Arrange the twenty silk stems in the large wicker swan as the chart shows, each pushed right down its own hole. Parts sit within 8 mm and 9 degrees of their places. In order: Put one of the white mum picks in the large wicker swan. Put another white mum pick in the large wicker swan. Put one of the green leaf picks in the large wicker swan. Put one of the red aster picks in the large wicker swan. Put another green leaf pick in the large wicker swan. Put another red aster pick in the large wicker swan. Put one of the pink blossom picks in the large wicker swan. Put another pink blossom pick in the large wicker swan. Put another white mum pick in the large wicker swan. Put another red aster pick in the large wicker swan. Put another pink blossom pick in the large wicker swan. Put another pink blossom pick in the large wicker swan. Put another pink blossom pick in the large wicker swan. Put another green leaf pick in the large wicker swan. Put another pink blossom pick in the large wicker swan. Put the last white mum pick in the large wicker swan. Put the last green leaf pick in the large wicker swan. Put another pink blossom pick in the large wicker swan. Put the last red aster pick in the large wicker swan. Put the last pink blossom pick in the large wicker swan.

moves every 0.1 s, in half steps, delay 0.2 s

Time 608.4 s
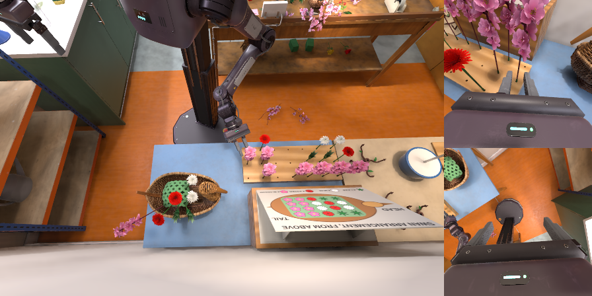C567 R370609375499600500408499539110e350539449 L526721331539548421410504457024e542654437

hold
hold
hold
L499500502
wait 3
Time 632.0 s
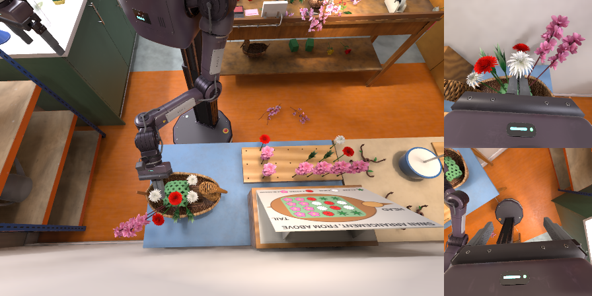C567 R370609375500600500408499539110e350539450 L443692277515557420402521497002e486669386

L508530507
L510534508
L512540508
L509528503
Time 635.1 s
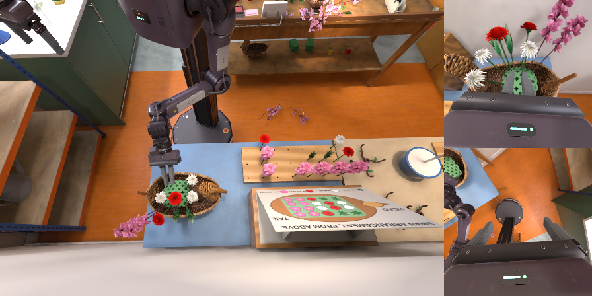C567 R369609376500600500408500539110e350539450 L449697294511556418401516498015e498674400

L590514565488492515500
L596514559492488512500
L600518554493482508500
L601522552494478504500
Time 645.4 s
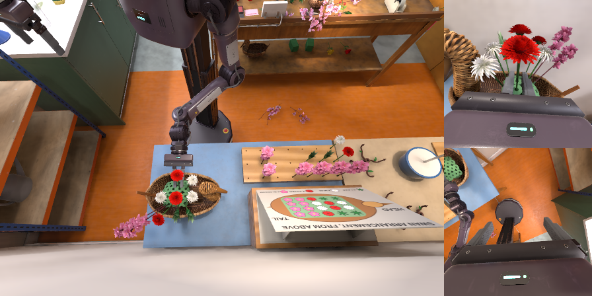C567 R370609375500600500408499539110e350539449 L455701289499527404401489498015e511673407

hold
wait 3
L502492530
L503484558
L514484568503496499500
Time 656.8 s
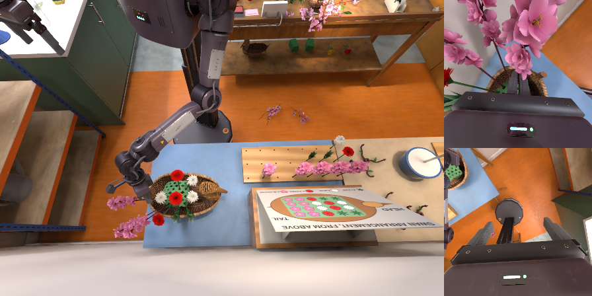C567 R370609375500600500408499539110e350539450 L424711277508589455444541572002e485658365

L502498501498500499514
L502496501498500499513
hold
hold
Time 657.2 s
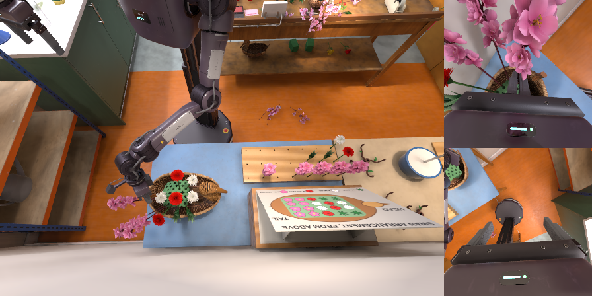C567 R370609375500600500408500539110e350539450 L424711277508589455444542571002e486658365

hold
L503498503
hold
hold
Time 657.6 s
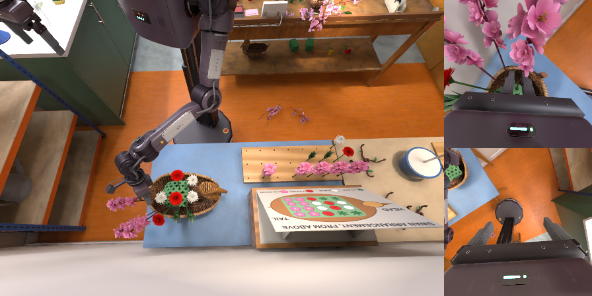C567 R370609375500600500408499539110e350539450 L424711277508589454444542571015e486657365

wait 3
L501498503
hold
hold
L499470516
L497444533
L505432548497500508500
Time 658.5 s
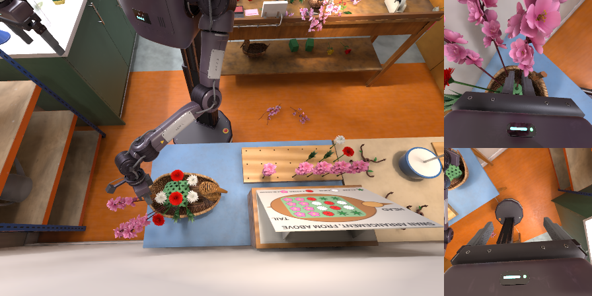C567 R370609375500600500408499539110e350539450 L424711277509589454444542571015e486657365

L515432560493498514509
L531446564486494523500
L542466563482494528500
L550482557481494530500
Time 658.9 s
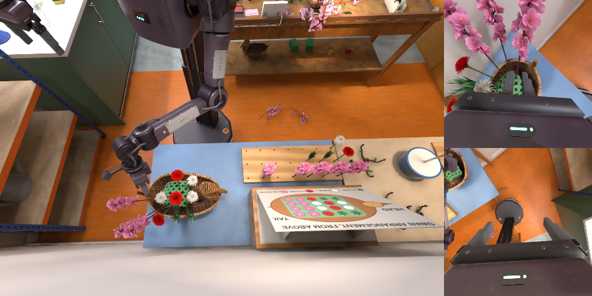C567 R369609375500600500408500539110e350539450 L425698287504588452441541570015e493662370

L556490553481492531500
L560494548481492531500
L565494544479492531500
L575492539479490531500
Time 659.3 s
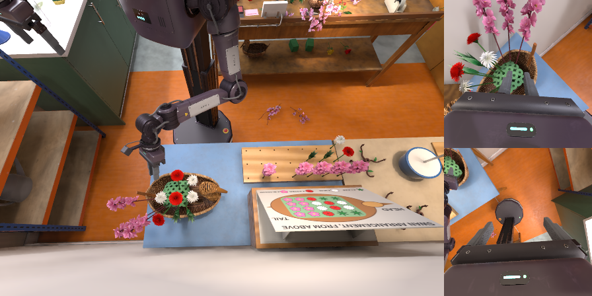C567 R370609376500600500408500539110e350539450 L435692300488579440429536561024e514667383

L585490536479488529500
L596492529480486527500
L603494521483486526500
L605500515484486522500
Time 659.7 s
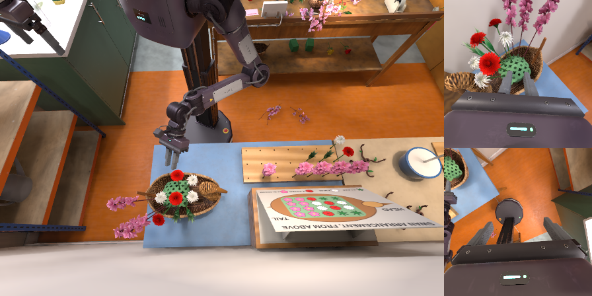C567 R370609375500600500408500539110e350539449 L451691308476564427418527551024e537663401

L606508511487486519500
L607520508490484518500
L606532507493484514500
L602542506496484511500
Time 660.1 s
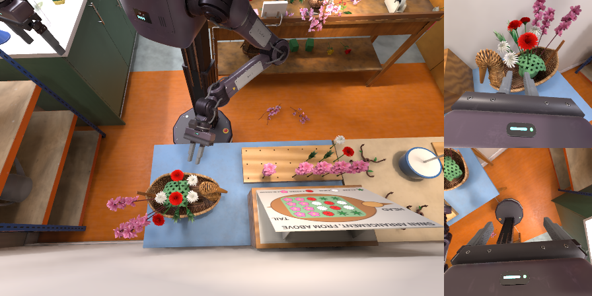C567 R370609375500600500408499539110e350539449 L474691312474551418410517539024e554649417

L598548504497484508500
L598554504500482506500
L595556506502482505500
L595556506503482503500e501496511
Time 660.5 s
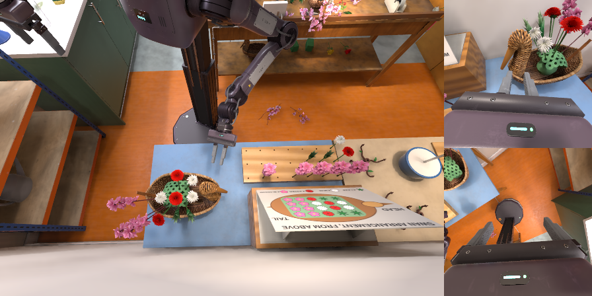C567 R370609375499600500408499539110e350539449 L496700312479546414404509528024e559641426

L598554504503482503500
L602548506503480503500
L601542507504480501500
L599532509502482501500
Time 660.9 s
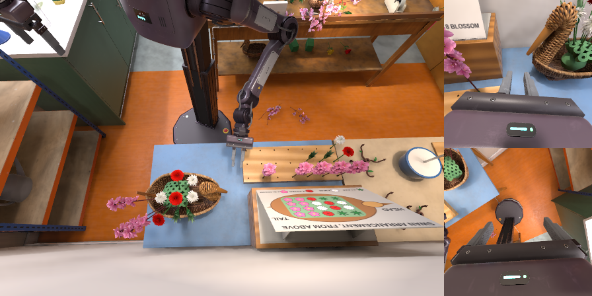C567 R370609375499600500408499539110e350539449 L518712313489547412401505515024e559640429

L594522509500484500500
L575512509498488499500e503494503
L552504509498492499500
L525500507
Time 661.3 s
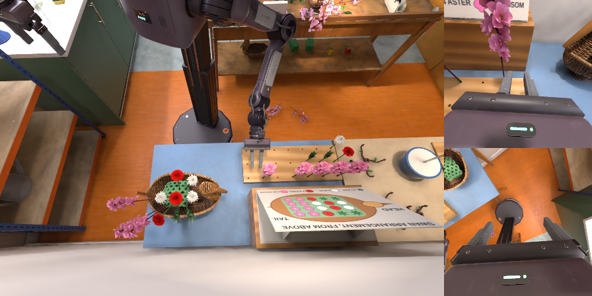C567 R370609375499600500408499539110e350539449 L540720314501548412400504501024e558640432

hold
hold
L497496501
hold
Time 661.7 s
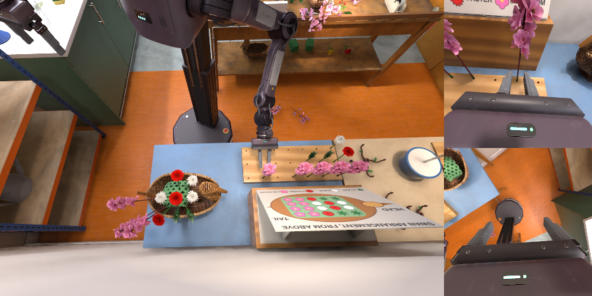C567 R370609375499600500408499539110e350539449 L547721315504548412400504498024e558639432

hold
hold
L497498503
hold
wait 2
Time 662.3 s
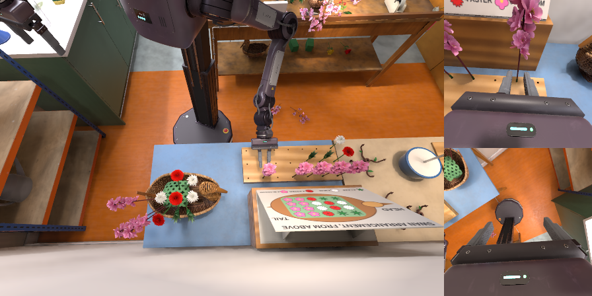C567 R370609375499600500408499539110e350539449 L546721315504548412400504498024e558639432

L500512477499500502500
L499524453
L500526451
L500520462
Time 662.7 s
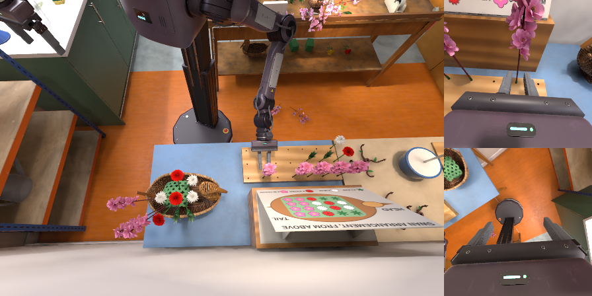C567 R370609376499600500408499539110e350539449 L546722311504547412400503498024e558640431

L500510481
L501500496
hold
L499496504500500500476
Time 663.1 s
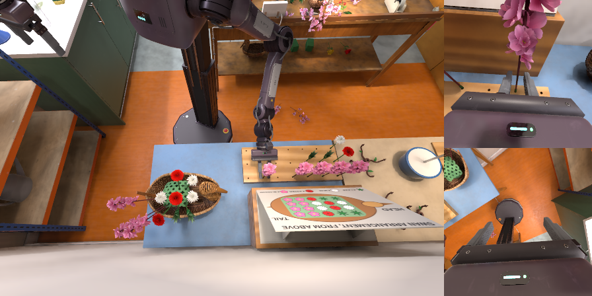C567 R370609375499600500408499539110e350539449 L547727304503547412400503498024e555646424

hold
hold
hold
hold
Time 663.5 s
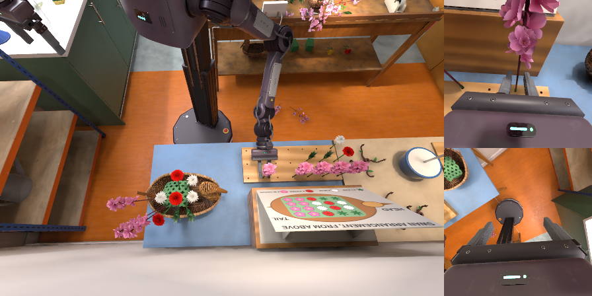C567 R370609375499600500408499539110e350539449 L547726304503548412400503498024e555646424

L499498504
hold
hold
L497496503
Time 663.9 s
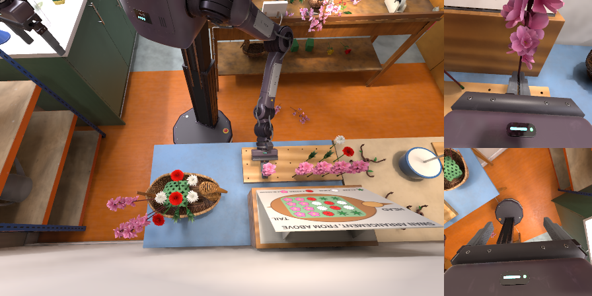C567 R370609375499600500408499539110e350539449 L547726304504547412400503498002e555646424

L497482503
L497466503
L499450504
L499446504
L499464504
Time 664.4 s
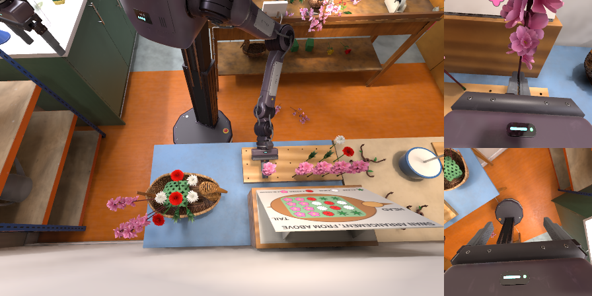C567 R370609375499600500408499539110e350539449 L547723304504548412400504497002e557644425

L499486502
hold
hold
L473484499503502503500e509488493
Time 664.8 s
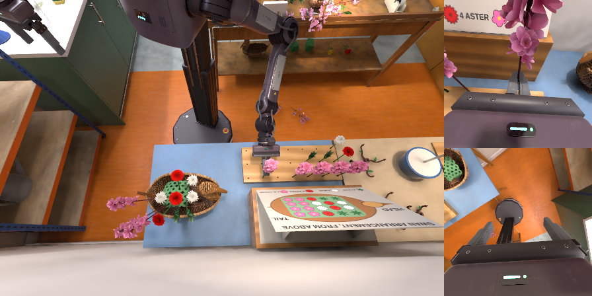C567 R370609376499600500408499539110e350539449 L547716305503548412400503498002e559640427

L443468499509506505500
L420456500513510506500
L405450499512514508500
L399450499510514508500
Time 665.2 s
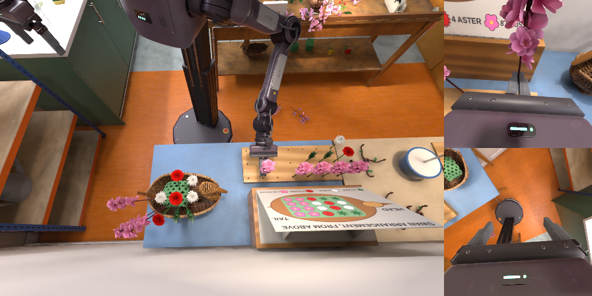C567 R370609375499600500408499539110e350539449 L541713304501550414400501500002e561638426

L396452502511514506500e509494474
L397452505509514505500e509494467
L396454506507514505500e505500466
L395456510506514502500e498510463
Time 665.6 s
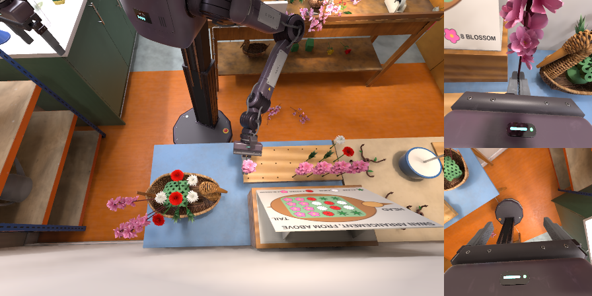C567 R370609375499600500408499539110e350539449 L519703303489557419401495510002e563635422

L394458512506512502500e495516458
L395462515506510502500e490522454
L395464516504510499500e483528452
L395466521503508499500e472538452
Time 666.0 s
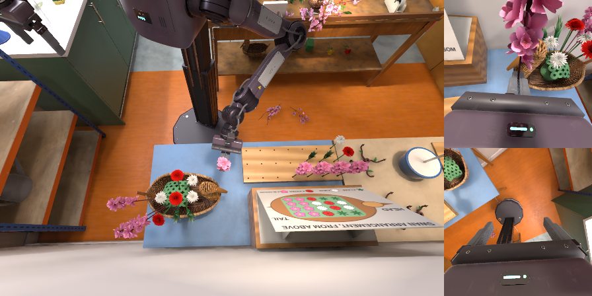C567 R370609375499600500408499539110e350539449 L496693305480561423402492519002e563637414

L395470523503506499500e462548451
L395476523502504494500
L394480520503504492500
L396488513505504487500
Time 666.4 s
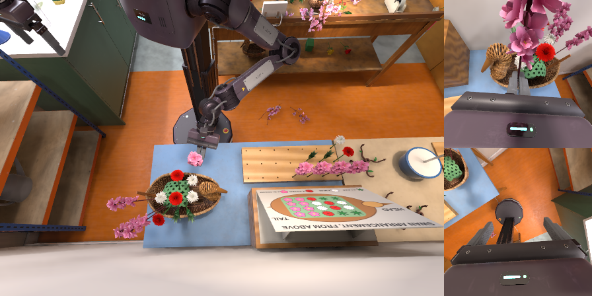C567 R370609375499600500408499539110e350539449 L473686308477563426403493524002e558645404

L400498501505504479500
L408510479505502474500
L417518459502500471500
L427522443497496472500
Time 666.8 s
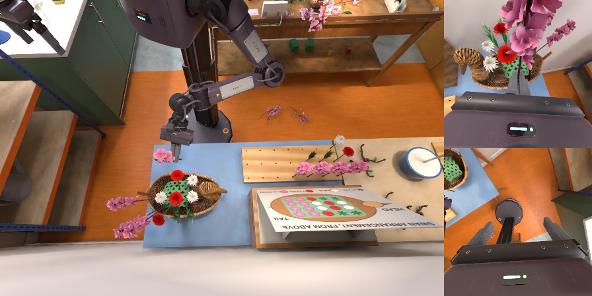C567 R370609376499600500408499539110e350539449 L451684310483568429404503526002e543654386

L436522429493492472500
L446516429488488473500
L458510437484484473500
L473506448483482475500
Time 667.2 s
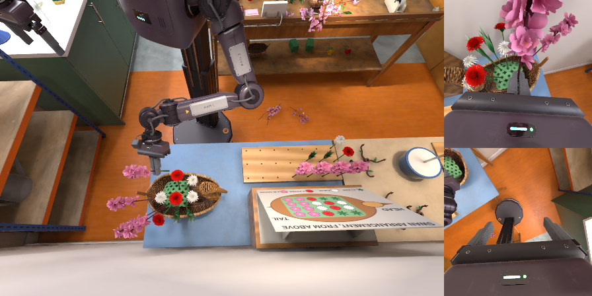C567 R370609375499600500408499539110e350539449 L435690297501569427406525522002e521652362

L483500462482482479500
L491498478485484482500
L498496489489488488500
L501496496494494494500
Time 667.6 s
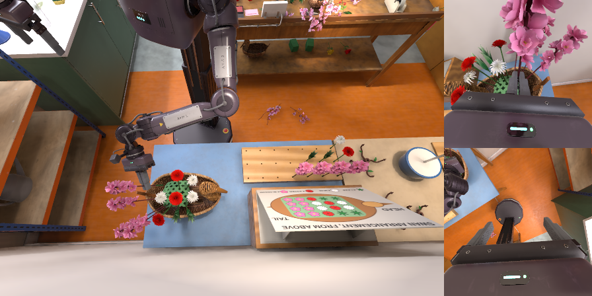C567 R370609375499600500408499539110e350539450 L428692285524557421411545505002e501644350

hold
hold
hold
hold
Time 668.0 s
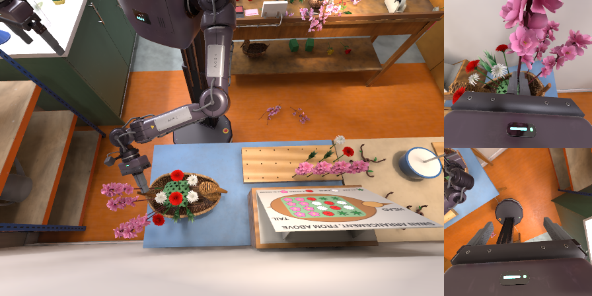C567 R370609376499600500408499539110e350539450 L427691283532551420414550498002e495641349

hold
hold
L504498501
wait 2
L508508484500498500500
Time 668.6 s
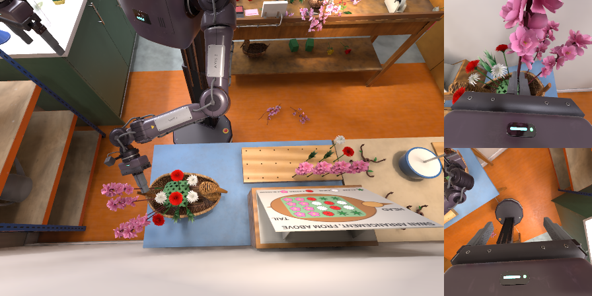C567 R370609375500600500408500539110e350539450 L427691283532551420413550498002e495642349

L514518465
L516520465
L513518475
L513516487
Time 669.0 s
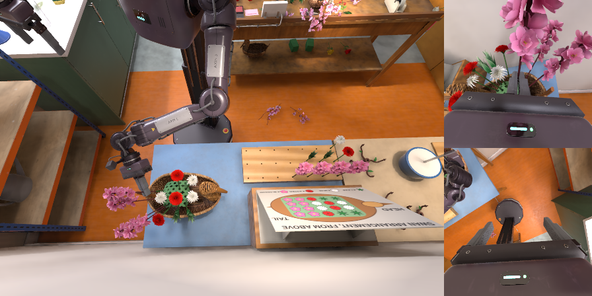C567 R370609376499600500408499539110e350539450 L429693279533551420414550497002e494642349

L513516498497500501500
L518522504
L519528507
L520532509
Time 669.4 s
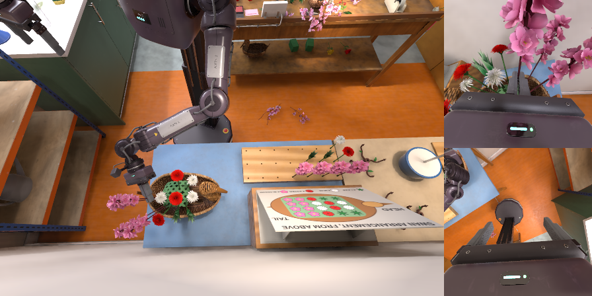C567 R370609375499600500408499539110e350539450 L431698275532551420413550497002e495643350

L520528509
L513516506
L506504502
hold
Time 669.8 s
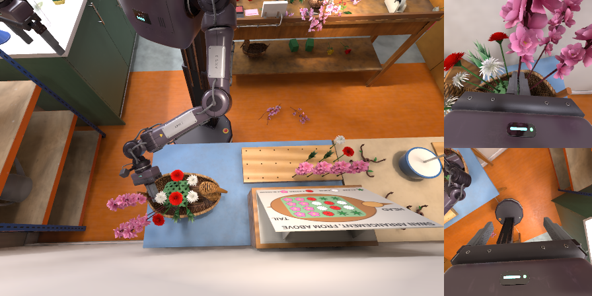C567 R370609375500600500408499539110e350539450 L435704277532550420413550496002e497645351

hold
L501498503500500500515
L502498501500500500513
hold
hold
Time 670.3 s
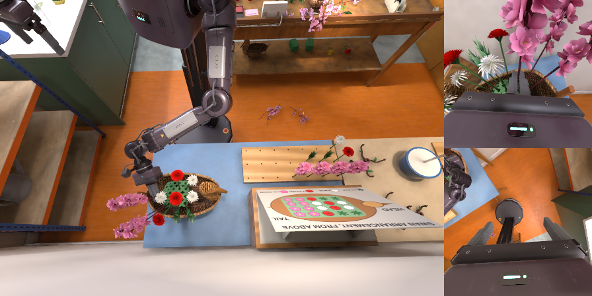C567 R370609375500600500408499539110e350539450 L435705277532550420413550497002e497645351

hold
hold
hold
hold
